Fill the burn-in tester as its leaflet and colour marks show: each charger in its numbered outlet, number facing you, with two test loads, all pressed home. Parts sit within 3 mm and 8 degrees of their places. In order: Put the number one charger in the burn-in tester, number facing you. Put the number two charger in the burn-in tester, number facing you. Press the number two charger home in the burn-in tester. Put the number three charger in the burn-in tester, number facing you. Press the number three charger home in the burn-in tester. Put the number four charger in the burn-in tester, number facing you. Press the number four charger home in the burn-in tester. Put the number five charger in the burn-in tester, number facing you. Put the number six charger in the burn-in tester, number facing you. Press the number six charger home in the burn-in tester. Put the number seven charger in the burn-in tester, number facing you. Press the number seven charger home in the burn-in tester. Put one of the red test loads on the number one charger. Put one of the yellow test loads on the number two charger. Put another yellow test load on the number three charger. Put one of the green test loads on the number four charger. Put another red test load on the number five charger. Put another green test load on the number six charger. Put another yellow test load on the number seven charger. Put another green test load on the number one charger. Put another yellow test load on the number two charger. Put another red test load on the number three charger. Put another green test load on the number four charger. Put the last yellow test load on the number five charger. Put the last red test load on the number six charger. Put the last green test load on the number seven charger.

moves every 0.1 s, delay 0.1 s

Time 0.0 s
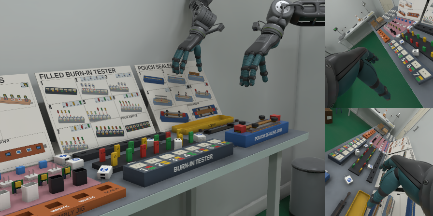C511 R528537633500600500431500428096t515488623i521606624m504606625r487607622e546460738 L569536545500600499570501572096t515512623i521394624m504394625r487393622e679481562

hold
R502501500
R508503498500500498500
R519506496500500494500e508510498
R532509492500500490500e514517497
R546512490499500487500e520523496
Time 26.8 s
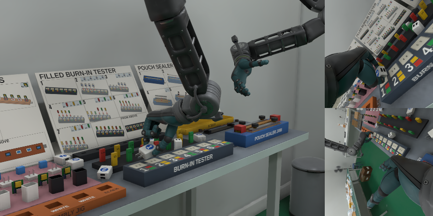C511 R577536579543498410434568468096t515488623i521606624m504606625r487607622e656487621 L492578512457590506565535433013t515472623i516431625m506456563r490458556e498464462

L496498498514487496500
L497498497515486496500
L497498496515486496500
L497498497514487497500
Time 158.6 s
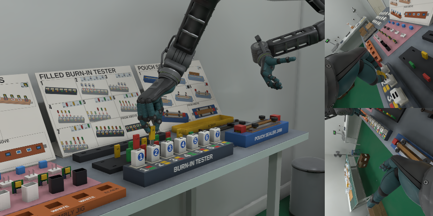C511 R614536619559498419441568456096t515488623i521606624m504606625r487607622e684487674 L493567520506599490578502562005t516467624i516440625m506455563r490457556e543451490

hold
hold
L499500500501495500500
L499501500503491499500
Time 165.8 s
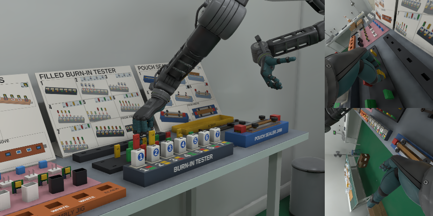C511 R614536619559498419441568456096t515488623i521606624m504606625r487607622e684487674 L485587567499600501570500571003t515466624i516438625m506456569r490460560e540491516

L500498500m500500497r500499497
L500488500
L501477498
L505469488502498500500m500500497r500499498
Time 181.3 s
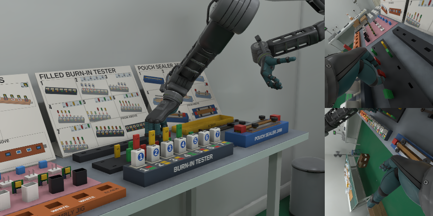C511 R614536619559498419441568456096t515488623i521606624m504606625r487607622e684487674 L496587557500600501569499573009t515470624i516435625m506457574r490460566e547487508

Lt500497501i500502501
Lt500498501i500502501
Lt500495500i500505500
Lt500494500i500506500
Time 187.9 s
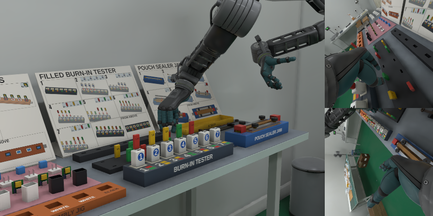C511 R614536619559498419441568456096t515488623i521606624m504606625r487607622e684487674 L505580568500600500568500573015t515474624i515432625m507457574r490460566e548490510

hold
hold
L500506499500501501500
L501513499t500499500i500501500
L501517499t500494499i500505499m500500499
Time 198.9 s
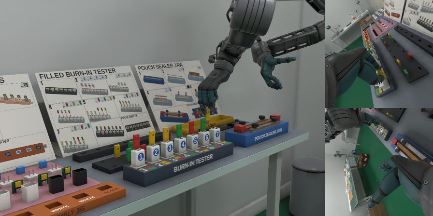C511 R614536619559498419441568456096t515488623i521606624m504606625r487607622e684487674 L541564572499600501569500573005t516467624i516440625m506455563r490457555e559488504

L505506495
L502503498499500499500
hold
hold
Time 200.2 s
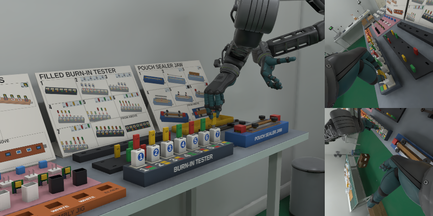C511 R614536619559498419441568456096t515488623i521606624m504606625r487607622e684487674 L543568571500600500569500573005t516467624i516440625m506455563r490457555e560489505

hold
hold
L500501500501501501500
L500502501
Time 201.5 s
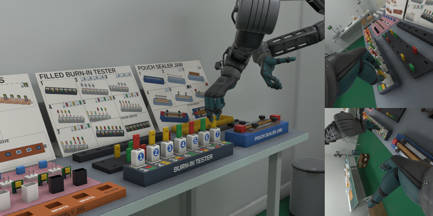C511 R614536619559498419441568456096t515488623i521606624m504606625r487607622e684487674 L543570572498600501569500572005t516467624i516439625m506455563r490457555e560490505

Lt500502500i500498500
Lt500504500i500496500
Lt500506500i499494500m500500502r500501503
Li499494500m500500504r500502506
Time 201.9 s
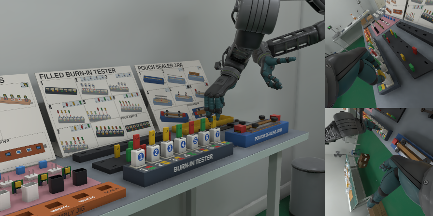C511 R614536619559498419441568456096t515488623i521606624m504606625r487607622e684487674 L543570572498600502569500572011t516471625i516435626m506455563r490457556e560490505

Li499497500m500502505r500503507
Lm500501508r500502506
Lr500501505
L500498500m500500505r500500503
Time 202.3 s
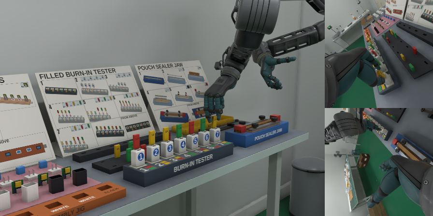C511 R614536619559498419441568456096t515488623i521606624m504606625r487607622e684487674 L543570572498600502569500572015t515474625i515432626m506457570r490460563e560490505

L500489500
L498480499m500500502
L487478493r500500501e488485490
L473483487e482479487
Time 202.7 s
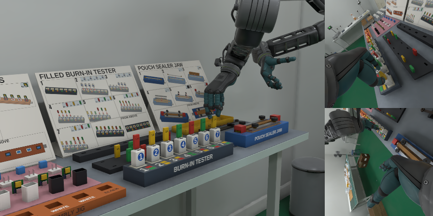C511 R614536619559498419441568456096t515488623i521606624m504606625r487607622e684487674 L541564571498600502569500572015t515475625i515432626m507457574r490460566e558486503

L460495481
L455507478
L453514476
L452515476
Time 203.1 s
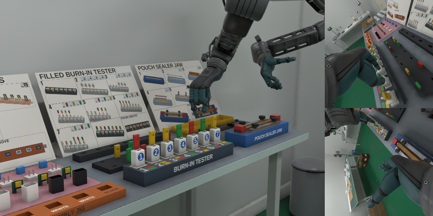C511 R614536619559498419441568456096t515488623i521606624m504606625r487607622e684487674 L523565562499600501569500572015t515475625i515432626m507457574r490460566e552478498

L452514476
L453514476500500499500
L453514476
L452514477500499500500
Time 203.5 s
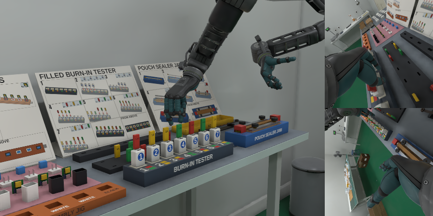C511 R614536619559498419441568456096t515488623i521606624m504606625r487607622e684487674 L506570553499600501569499572015t515475625i515432626m507457574r490460566e547474497

L452514477e489499504
L453514477
L456512478499500500500
L462512481
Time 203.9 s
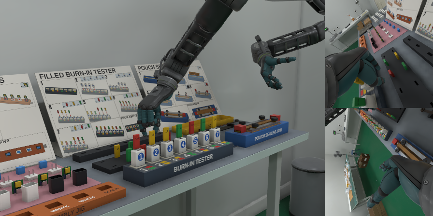C511 R614536619559498419441568456096t515488623i521606624m504606625r487607622e684487674 L484576542500600501568499573015t515475625i515432626m507457574r490460566e544474499

L472512486
L482510491500500500500
L492506496
hold
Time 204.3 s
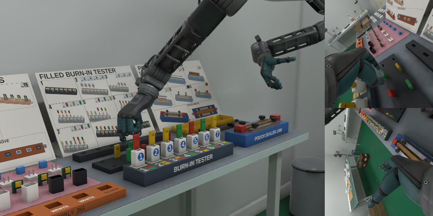C511 R614536619559498419441568456096t515488623i521606624m504606625r487607622e684487674 L475580538500600501568499573015t515475625i515432626m507457574r490460566e542477502

hold
L500500500
L500501500
L501507499
L501514498t500498500i500502500
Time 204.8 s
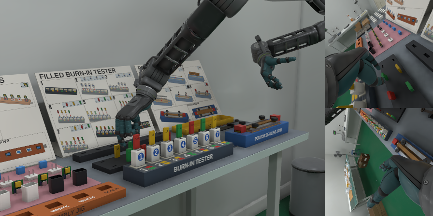C511 R614536619559498419441568456096t515488623i521606624m504606625r487607622e684487674 L475581537500600501568500573015t515475625i515432626m507457574r490460566e542478502

L502517498t500494499i500506499m500500499r500500499
L501515499t500499500i500502500m499500500r500499500
L500509500t500493498i501507498m500500499r500500499
Lt499500500i500499500m500500501r500500501
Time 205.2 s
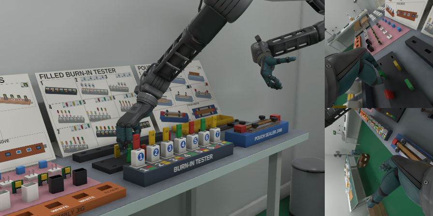C511 R614536619559498419441568456096t515488623i521606624m504606625r487607622e684487674 L476587537500600501568500573010t515471624i515435625m506457574r490460566e543481505

hold
Lt500502501i499498501
Lt501495499i501506499m500500499r500500499
Lt501488497i501513497m500500497r500500497
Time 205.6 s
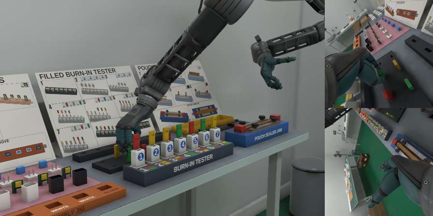C511 R614536619559498419441568456096t515488623i521606624m504606625r487607622e684487674 L476587537500600501568500573009t515470624i515436625m506457574r490460567e543481505

Lt500496500i500504500m499500500r500500499
Lt500499500i500501500m500500501
Lt500493498i501507498m500500499r500500499
Lt501487496i502513495m500500497r500500497
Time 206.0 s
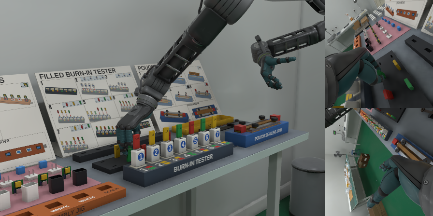C511 R614536619559498419441568456096t515488623i521606624m504606625r487607622e684487674 L476587537500600501568500573005t515468624i516438625m506457573r490460565e543481505

Lt501486495i502514495
Lt501485496i502514495m500500497r500500497
Lm500500497r500500497
Lm500500497
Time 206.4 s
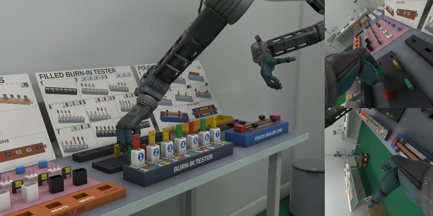C511 R614536619559498419441568456096t515488623i521606624m504606625r487607622e684487674 L476587537500600501568500573004t515467624i516440625m506456569r490460561e543481505

Lt502486495m500500497r500499497
hold
L500498500m500500497r500499497
L500489500
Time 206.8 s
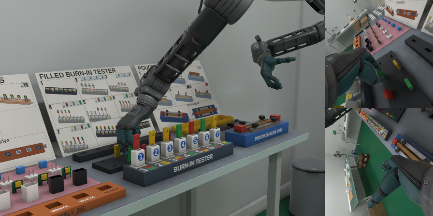C511 R614536619559498419441568456096t515488623i521606624m504606625r487607622e684487674 L476587537500600501568500573004t515467624i516439625m506456566r490459557e543481505

L500478499m500500497r500499498
L501465496
L502457492e496464479
L506456481m500499499r500499500
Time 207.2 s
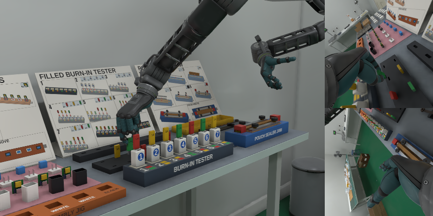C511 R614536619559498419441568456096t515488623i521606624m504606625r487607622e684487674 L476572535499600501568500573004t515467624i516440625m506456564r490458556e542472498

L509461470500501500500
L513467461
L514471458
L514474456
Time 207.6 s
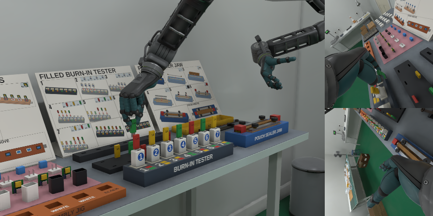C511 R614536619559498419441568456096t515488623i521606624m504606625r487607622e684487674 L482558519499600501569500572004t515467624i516439625m506455563r490457556e542449489

L514480457
L510501469
L506523483
L504531495
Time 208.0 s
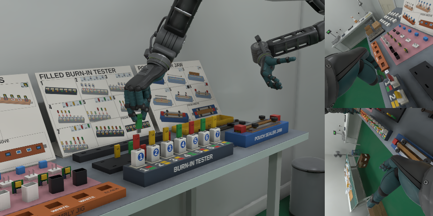C511 R614536619559498419441568456096t515488623i521606624m504606625r487607622e684487674 L485559508500600501569500572004t515467624i516439625m506455563r490457556e542438488

L502524498
L500513499
hold
hold
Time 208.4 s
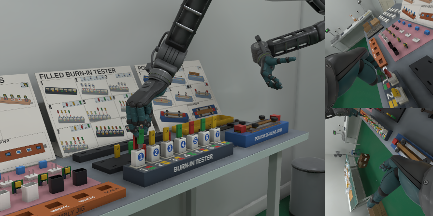C511 R614536619559498419441568456096t515488623i521606624m504606625r487607622e684487674 L486566507500600501569500572004t515467624i516439625m506455563r490457556e543445488

hold
L497502502498499500500
L495504504497498499500
L496505505
L498504502
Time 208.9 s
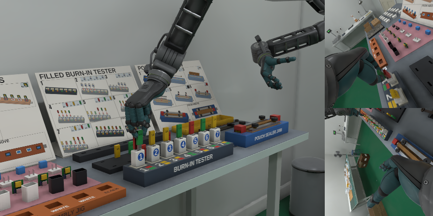C511 R614536619559498419441568456096t515488623i521606624m504606625r487607622e684487674 L485567509501600498568501574004t515467624i516439625m506455563r490457556e543449489

L499503500
L499502500
hold
L500501500
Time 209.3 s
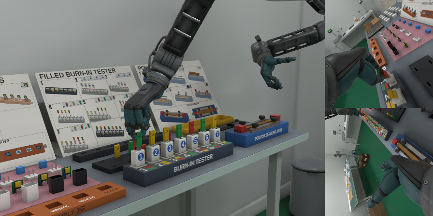C511 R614536619559498419441568456096t515488623i521606624m504606625r487607622e684487674 L484568509501600498568501574004t515467624i516440625m506455563r490457556e543450489

hold
hold
L500502500
L501504500499501501500
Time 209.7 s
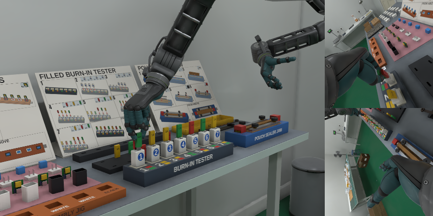C511 R614536619559498419441568456096t515488623i521606624m504606625r487607622e684487674 L484568509501600498568501574004t515467624i516440625m506455563r490457556e544450489

L501505500
L501505500
L501504500
L502503501
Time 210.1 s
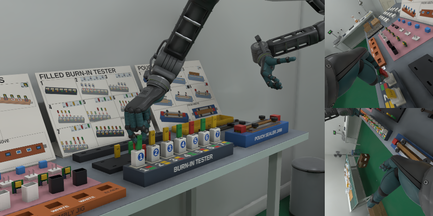C511 R614536619559498419441568456096t515488623i521606624m504606625r487607622e684487674 L484570509500600497568502573004t515467624i516440625m506455563r490457556e544452489

hold
L502503501
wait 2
L501502500500500500500t501489497i502512497
L500500500t500492498i501508498
Lt500497499i500503499
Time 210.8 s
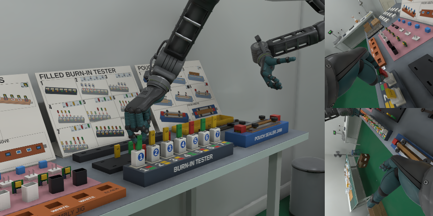C511 R614536619559498419441568456096t515488623i521606624m504606625r487607622e684487674 L485570509499600497568503573004t515467624i516439625m506455563r490457556e544452489

Lt500501500i500499500
Lt500503500i500497500
Lt500504500i500496500
hold
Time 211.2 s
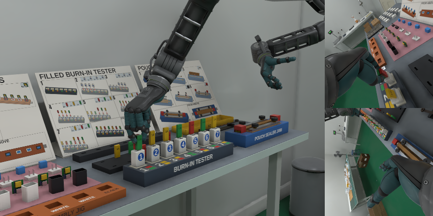C511 R614536619559498419441568456096t515488623i521606624m504606625r487607622e684487674 L485570509499600497568503573008t515469624i515437625m506455563r490457556e544452489

Lm500500502r500501502
Lt501502500i500498500m500500506r500501505
L500498500r500501505
L500488500t500502501m500500504r500501506
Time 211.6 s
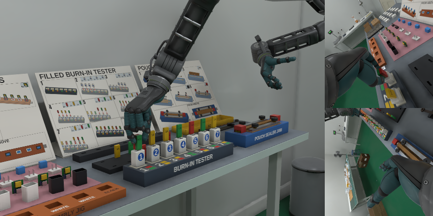C511 R614536619559498419441568456096t515488623i521606624m504606625r487607622e684487674 L485570509499600497568503573012t515472624i515433625m507456566r490458559e544452489

L498479502m500502504r500501505
L492481515m500501505r500501504
L485491530501501500500m500500505
L481507542m500500502
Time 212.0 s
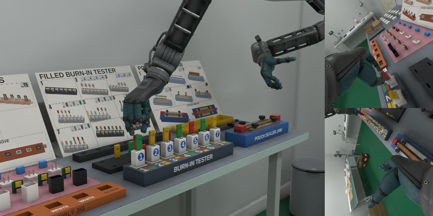C511 R614536619559498419441568456096t515488623i521606624m504606625r487607622e684487674 L482563513499600497568503573014t515474625i515433625m507457572r490459565e543450489

L478518545501501500500m500499502
L477524547501501500500r500500501
L477524547
L479523544501501501500e491542531
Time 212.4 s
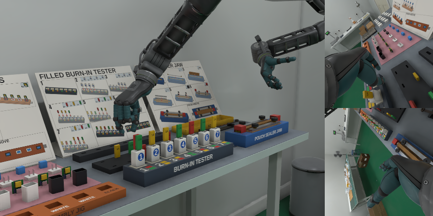C511 R614536619559498419441568456096t515488623i521606624m504606625r487607622e684487674 L472572533500600499569501572014t515474625i515433625m507456574r490459566e542471498

L482521539
L486518528501501500500
L491515519
L496508509
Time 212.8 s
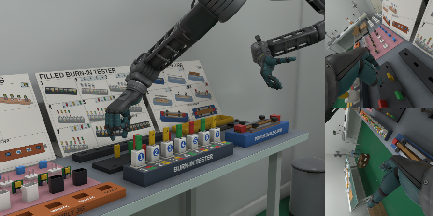C511 R614536619559498419441568456096t515488623i521606624m504606625r487607622e684487674 L466580546500600500570500571014t515474625i515433625m507456575r490459566e538483509

L499503503500501501500
L500500499
hold
L500501500
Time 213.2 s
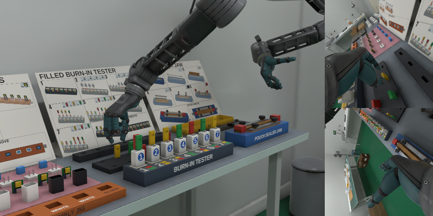C511 R614536619559498419441568456096t515488623i521606624m504606625r487607622e684487674 L465580547499600500571501571014t515474625i515433625m507456575r490459566e538483510

L500507499500499500500
L501514498t500498500
L501516499t500494499i500504499m500500499r500500499
L500515500t500498500i500503500m499500500r500501500
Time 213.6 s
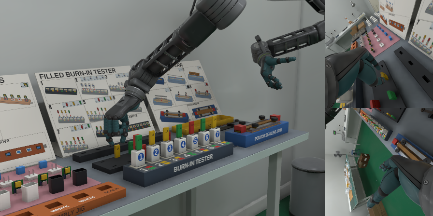C511 R614536619559498419441568456096t515488623i521606624m504606625r487607622e684487674 L466585547499600500570501571012t515472625i515433625m507456574r490459566e539486512

L500509500t500494498i500505499m500500499r500500499
Lt500501500i500500501m500501500r500500501
Lt500495499i500503499m500500499r500500499
L500500500t501491498i501508498m500500497r500500497
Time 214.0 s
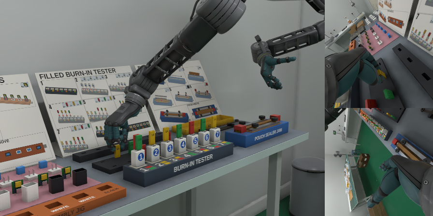C511 R614536619559498419441568456096t515488623i521606624m504606625r487607622e684487674 L466587547499600500570501571008t515469624i516436625m506457574r490460566e539487513

Lt501485496i502514496m500500497r500500497
Li502512496m500500497r500500497
Lt501487496i502512496m500500497r500500497
Li502513496m500500497
